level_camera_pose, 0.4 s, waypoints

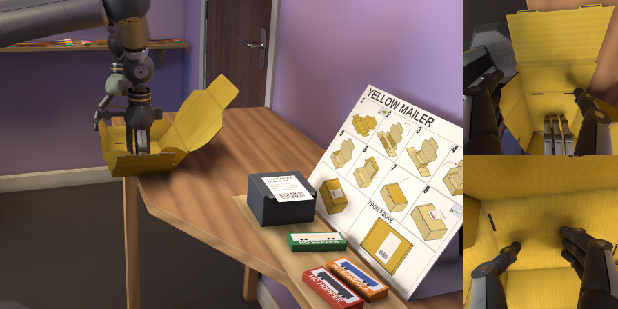R -215 546 1288, 0 100 1, -26 -1 97, 69, tips 0 -42 145, 23 40 146, 0 44 146, -23 43 146. L -295 523 1459, 2 98 -21, 99 1 13, 117, tips 0 66 146, 23 -68 147, 0 -68 147, -23 -70 146. Base. Camera 1386, 2 38 92, 100 -5 0
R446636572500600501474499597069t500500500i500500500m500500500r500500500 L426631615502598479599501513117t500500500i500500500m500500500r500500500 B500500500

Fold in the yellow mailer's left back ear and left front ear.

R446639572500600499475500597051t500508499i500497500m500496500r500496500 L433631614503598478599500514085t500481503i500512503m500512503r500514504
